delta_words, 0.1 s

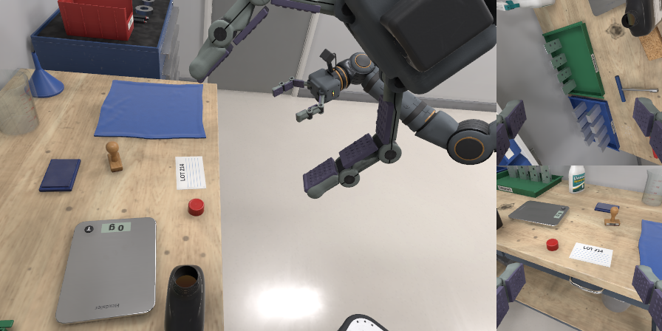R 151 431 709, -84 34 -42, -45 0 89, 106. L 25 142 188, -63 77 -8, 77 60 -22, 106. Camera 1537, 9 67 73, 99 -14 0

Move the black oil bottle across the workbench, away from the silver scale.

R right 0 L left 15 down 40 away 14 tipaway 13 ccw 20 tipleft 2
